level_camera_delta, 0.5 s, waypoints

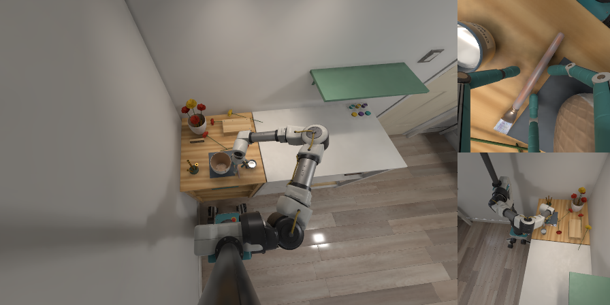R 59 1034 362, 0 100 -2, -99 0 -16, 50, tips 0 -31 199, 27 16 200, -27 16 200. Base. Camera 1854, 0 91 42, 100 0 0

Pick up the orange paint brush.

R500507500500500500499t500500500i499500500m501500500 B500500500
